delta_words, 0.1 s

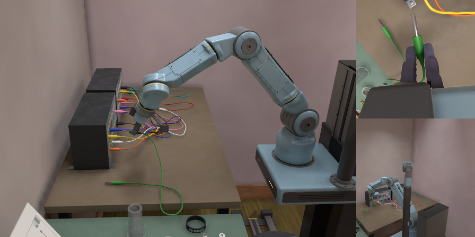R -145 580 1121, -40 90 14, 28 -2 96, 12. Base. Camera 748, 1 43 90, 100 -1 0

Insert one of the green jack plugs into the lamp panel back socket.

R away 53 tipaway 1 ccw 6 tipright 1 close 12 B500500500
